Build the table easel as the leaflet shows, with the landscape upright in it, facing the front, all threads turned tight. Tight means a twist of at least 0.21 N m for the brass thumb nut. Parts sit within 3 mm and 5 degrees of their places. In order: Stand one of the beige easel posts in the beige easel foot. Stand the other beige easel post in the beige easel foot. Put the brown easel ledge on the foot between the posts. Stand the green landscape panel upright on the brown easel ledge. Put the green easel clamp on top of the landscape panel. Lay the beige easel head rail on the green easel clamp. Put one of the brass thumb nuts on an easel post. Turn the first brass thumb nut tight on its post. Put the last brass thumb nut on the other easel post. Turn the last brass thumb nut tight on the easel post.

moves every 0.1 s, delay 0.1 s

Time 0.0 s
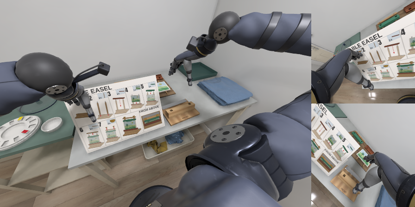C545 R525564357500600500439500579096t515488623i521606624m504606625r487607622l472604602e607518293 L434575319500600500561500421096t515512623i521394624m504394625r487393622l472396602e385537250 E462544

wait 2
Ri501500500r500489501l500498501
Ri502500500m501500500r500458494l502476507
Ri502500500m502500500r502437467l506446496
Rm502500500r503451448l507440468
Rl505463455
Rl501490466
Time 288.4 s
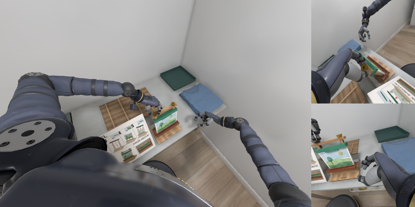C556 R568663325426565483478500598025t516527624i523568626m507567625r490540566l478539560e603614234 L495640329512598482402509482019t516470624i524437625m506436625r490457556l478458551e392570319 E522555

L500500500498488503500t500502500i500498500m500497500e498497500
L499500499498480504500t500503499i500496499m500496499
L500500499497474505500t500507500i500492500m500493500r500501502l500501501
L501500498496468506500t499506500m500495500r500503503l500501503e501518495
L501500499495462507500i499496500r500502506l500501503
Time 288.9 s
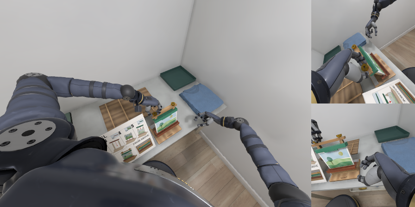C556 R568663325426565483478500598025t516527624i523568626m507567625r490540566l478539560e603614234 L495639329511598482410502456029t516475624i525431625m506430625r490458556l478459551e391571318 E522555

L500499500495458507500r500501504l501502506
L501499501496457508500r500500503
L502500500495457508500r500500502l500500503
L502500500495457508500t500498500i500502500m500502500r500500504l500500502
L501501500495457509500t500494499m500503499r500500503e542525515
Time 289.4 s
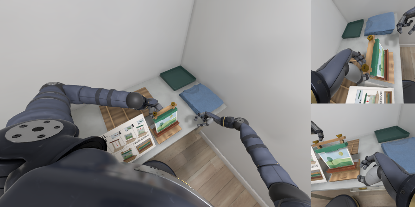C556 R568663325426565483478500598025t516527624i523568626m507567625r490540566l478539560e603614234 L496639329513598482466487407037t515479624i524427625m506428625r490460563l479461558e400584320 E522555

L500501499495459509500t500498500m500502500
L500500499496471506500t500493499i500503499m500504499
L500500498497485504500t500500501i500502500m500502500r500500501
L500500498499497502500t500492500i500509500m500504500
L500500499500504500500t500498501m500504501
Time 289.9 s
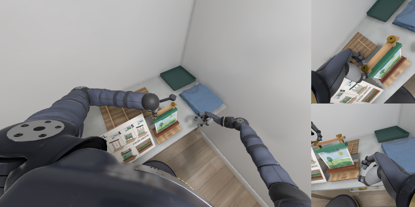C556 R568663325426565483478500598025t516527624i523568626m507567625r490540566l478539560e603614234 L495639329512598482526480405027t515473624i524431625m506432625r490460566l478461559e416594325 E522555

L499500500501506499500t500496500i500504500m500504500
L500501500501506499500t500495498m500501499
L500501499500505500500t501484495i499505498m500505497r500500498l500500498
L500500499500505500500t502474490i498511496m500510495r500500497l501500497
L499500500501505499500t501473490i498513495m499512495r500500497
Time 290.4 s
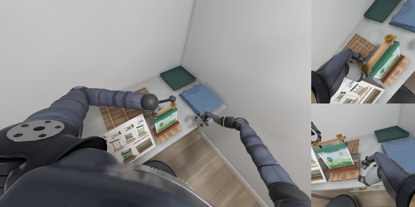C556 R568663325426565483478500598025t516527624i523568626m507567625r490540566l478539560e603614234 L496639329512598482517481403020t516470624i524436625m506435625r490460566l478461559e415593324 E522555

L499500501501507498500r500500497l501499497
L499500500501513497500i498513496r500500497
L499500500502520496500r500500497l500500498e480485497
L499500500503524496500r500500497l500500498
L499500500503525495500
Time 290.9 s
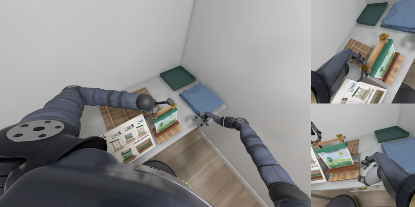C556 R568663325425564483478500598025t516527624i523568626m507567625r490540566l478539560e603614234 L496639329512598482496482402018t517469624i523436625m505436624r490460561l479460555e408589323 E522555

L500500501503525495500t498475490r500499497l500499498
L500500501503524495500
L500499501502516497500
Lt496475490m501510496r499499499l500499499
L500500501
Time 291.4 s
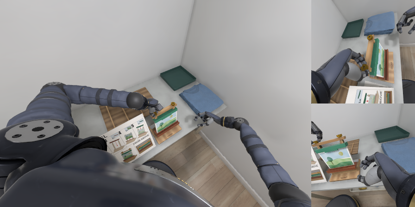C556 R568663325426565483478500598025t516527624i523568626m507567625r490540566l478539560e603614234 L496639329511598482457489411018t519469624i523435625m505436624r490459557l479459552e398582320 E522555

hold
Lt494475490i499514495r500498499
hold
hold
L500500500501508498500
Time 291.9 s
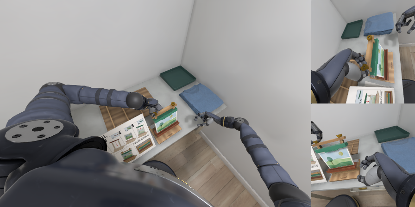C556 R568663325426565483478500598025t516527624i523568626m507567625r490540566l478539560e603614234 L495639329512598482456489411018t519469624i524436625m506436624r490457556l478459551e398582320 E522555

L500500500502516497500t493475490
L500500500503519496500
L500500500502519496500
L500499500501513498500
Lt492475490m500509497
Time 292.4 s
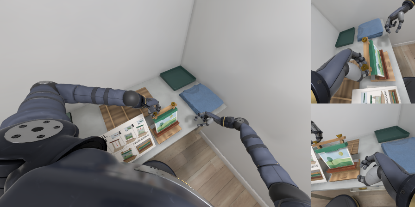C556 R568663325426565483478500598025t516527624i523568626m507567625r490540566l478539560e603614234 L496639329512598482435494424018t519469624i524435625m506437624r490457556l478459551e394578318 E522555

L501500500
L501500500500501499500
Lt499476491i498516495
hold
hold
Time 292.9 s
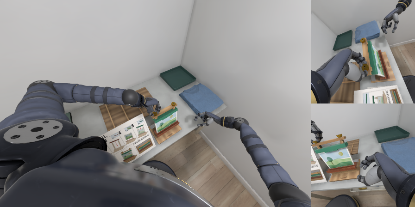C556 R568663325426565483478500598025t516527624i523568626m507567625r490540566l478539560e603614234 L495639329512598482432495427017t513468624i524434625m506437624r490457556l478459551e393578317 E522555

hold
Lt500486496i498509498m500504499
Lt500499500i500501500m500501500
Lt500501500i500499500m500499500
Lt499502500i500497500m500497500
Lt499502500i500496500m500496500
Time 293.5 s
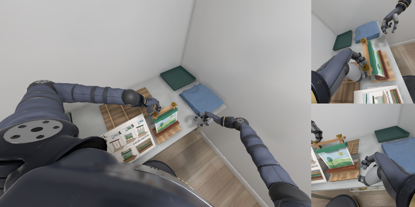C556 R568663325426565483478500598025t516527624i523568626m507567625r490540566l478539560e603614234 L496639329512598482432495427021t514471624i525433626m506437625r490457556l478459551e393578317 E522555

Lt500506500i500494500m500492500r500501502l500501501
Lt501507500i500496500m500493500r500503503l500501503
Lt502505500i499498500r500502506
Lr500500504l501501506
Lm500500501r500500503
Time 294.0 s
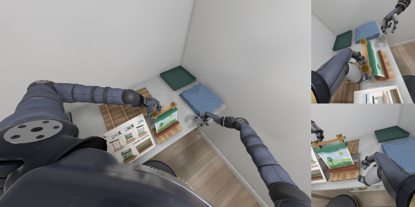C556 R568663325426565483478500598025t516527624i523568626m507567625r490540566l478539560e603614234 L496639329512598482432495427036t514479624i524428626m506428625r490460561l478460554e393578317 E522555

Lr500500502
Lr500500502l500500502
Lr500500502
Lr500500502
hold
L500500499500498501500r500500501
L500500499500495501500
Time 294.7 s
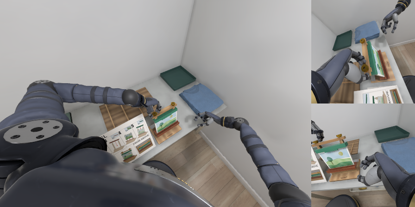C556 R568663325426565483478500598025t516527624i523568626m507567625r490540566l478539560e603614234 L495639329512598482432495427036t515479624i524428626m506428626r490459565l478460559e393578317 E522555

L500500499499488502500
L500500499497478504500e513509507
L501501499496471506500t500498500i500502500m500502500
L501500500496468506500t501491498i500505499m500505498r500500499l501500499
L501500500497472505500t500497499i500502499m500502499r500500501l501500500
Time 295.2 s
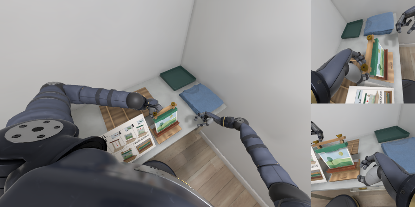C556 R568663325426565483478500598025t516527624i523568626m507567625r490540566l478539560e603614234 L496640329512598482463488408034t515478624i524429625m506429626r490459565l478460559e398582320 E522555

L500500499498482504500t500501500i500499500m500499500
Lt500497501i500504501m500503501
L499500500500501500500t500493501i500509501
L500500500501505499500t500497501i500505500m500505500
L500500500501506499500t500499500m500499499
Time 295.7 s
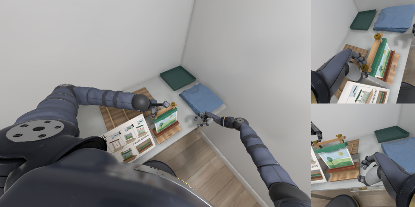C556 R568663325426565483478500598025t516527624i523568626m507567625r490540566l478539560e603614234 L496639329512598482482484403022t515471624i524435626m506433626r490459566l479460559e404587322 E522555

L500500499501505499500t501491497i499506498m500504498r500500499
L500500500500505499500t502480494i498511497m500509497r500500497l500500497
L500500500500505499500t502473490i498515495m500514495
L500500500501506499500r500500497
L500500499502509498500t502474490i498515495m499513495r500500497l500500498
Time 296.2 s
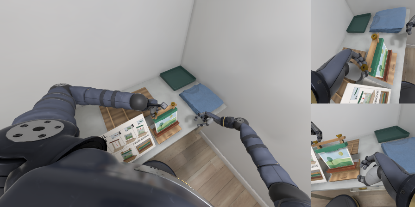C556 R568663325426565483478500598025t516527624i523568626m507567625r490540566l478539560e603614234 L496640329512598482473486405018t516469624i524437625m506435625r490459564l479460557e402586321 E522555

L500500500502515497500l501500498
L500500500502520497500t500474489r500500497l501499498
L499500500502522496500m500511496l500499498
L500499500503521496500t496474490r500499497l500500498
L500499500503519496500i498516495l500500498
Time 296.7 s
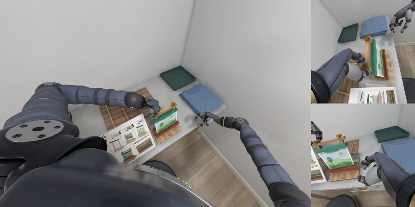C556 R568663325426565483478500598025t516527624i523568626m507567625r490540566l478539560e603614234 L496640329512598482443492418017t522468624i524436626m505438624r490459559l479459554e396581318 E522555

L500499500502514497500t492474489m501509496r500499498l500499498
hold
L500500500500502499500t489475490m501508497r499499498
hold
Lt488475489r499499499
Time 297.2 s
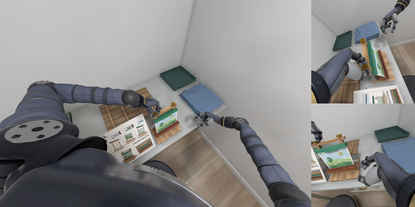C556 R568663325426565483478500598025t516527624i523568626m507567625r490540566l478539560e603614234 L496640329512598483431496427016t524468624i524436626m506438624r490458557l478459551e393578317 E522555

Lt487475490i497515495
Lt488477491i497513496
hold
Lt487478491i498512496m500510496
L500500499t487479491i498511496m500509496
Li498510496m501509496
L499501500m501510495
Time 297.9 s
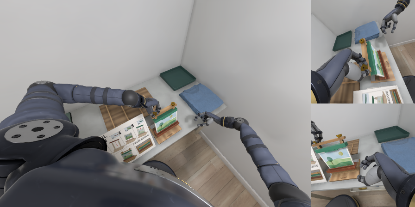C556 R568663325426565483478500598025t516527624i523568626m507567625r490540566l478539560e603614234 L496639329512598483431496427016t520468624i525439625m505436625r489458556l478459551e393578317 E522555

Lt488476490i498511496m501513495
hold
Lt488476489m501513495
Lt493480492i498509497m500511496
Lt496493498i499503499m500504499
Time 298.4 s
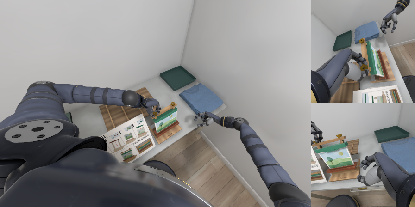C556 R568663325426565483478500598025t516527624i523568626m507567625r490540566l478539560e603614234 L496640329512598483431496427016t519468624i525439625m505435625r489458556l478459551e392578317 E522555

Lt500501500i500499500m500499500
Lt500502500i500498500m500498500
Lt499503500i500497500m500497500
L500500500t498504500i500496500m500496500
Lt496509500i500491500m501493500r500502503l500501503
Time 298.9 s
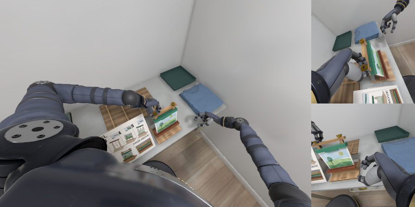C556 R568663325426565483478500598025t516527624i523568626m507567625r490540566l478539560e603614234 L495640329512598483431496428022t521471624i526435625m505432625r489458556l478459551e392578317 E522555

Lt496508500i499492500m501496500r500502506
Lt497505500i498495500r500500505l501503504
Lt498501500i499499500r500500503l501501504
Lr500500502l501501504
Lr500500502l500499503
